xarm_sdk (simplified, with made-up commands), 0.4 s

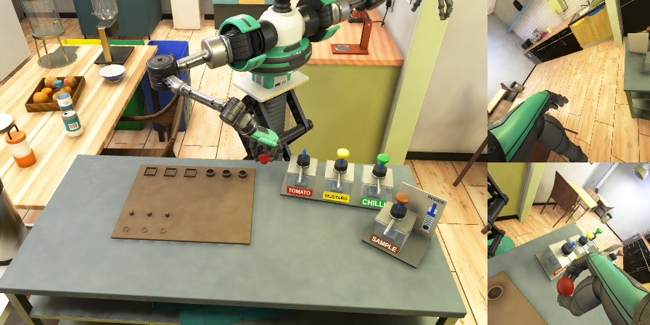R 352 -385 174, 1 -2 -100, 47 88 -1, 29, tips 17 22 124, 24 67 125, 6 66 125, -10 44 56, -22 42 51. L 381 399 463, 0 0 -100, -100 0 0, 96, tips 15 12 123, 21 -106 124, 4 -106 125, -13 -107 122, -28 -104 102. Base. Camera 1083 -1080 985, -59 49 -64, 65 76 -1
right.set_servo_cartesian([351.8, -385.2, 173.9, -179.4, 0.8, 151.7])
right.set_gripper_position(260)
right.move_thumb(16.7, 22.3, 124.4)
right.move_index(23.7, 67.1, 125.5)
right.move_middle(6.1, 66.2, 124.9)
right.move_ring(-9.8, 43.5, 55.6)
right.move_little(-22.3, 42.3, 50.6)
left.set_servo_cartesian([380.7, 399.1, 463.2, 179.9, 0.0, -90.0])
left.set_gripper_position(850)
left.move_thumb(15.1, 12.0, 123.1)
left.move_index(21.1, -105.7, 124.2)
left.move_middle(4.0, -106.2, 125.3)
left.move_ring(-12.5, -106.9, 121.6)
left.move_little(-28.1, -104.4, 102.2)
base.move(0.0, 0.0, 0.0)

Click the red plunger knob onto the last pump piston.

right.set_servo_cartesian([388.1, -287.2, 194.9, -179.3, 0.8, 173.0])
right.set_gripper_position(124)
right.move_thumb(20.7, 66.3, 104.3)
right.move_index(20.7, 42.1, 115.5)
right.move_middle(5.2, 47.2, 116.0)
right.move_ring(-9.9, 43.7, 55.5)
right.move_little(-22.0, 42.4, 50.6)
left.set_servo_cartesian([380.8, 399.4, 463.6, 179.9, 0.0, -90.0])
base.move(-0.1, 0.0, 0.0)
